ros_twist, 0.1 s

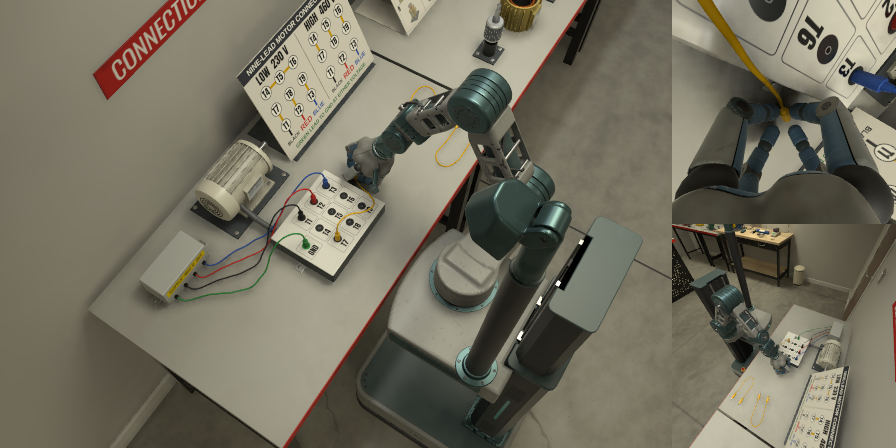R 453 -156 26, 43 7 -90, 87 -30 40, 24, tips 0 -21 157, 23 0 157, 0 22 157, -22 0 157. Base. Camera -76 613 1539, 29 -36 -89, -83 -55 -5

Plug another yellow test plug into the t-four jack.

twist: {linear: {x: -0.005, y: 0.008, z: -0.010}, angular: {x: 0.00, y: 0.00, z: 0.00}}
gripper: {position: 0.013}
thumb: {thumb_x: 0.000, thumb_y: 0.046, thumb_z: -0.017}
index: {index_x: -0.068, index_y: 0.000, index_z: -0.025}
middle: {middle_x: 0.000, middle_y: -0.072, middle_z: -0.026}
ring: {ring_x: 0.062, ring_y: 0.000, ring_z: -0.026}
cmd_vel: {linear: {x: 0.000, y: 0.000}, angular: {z: 0.00}}
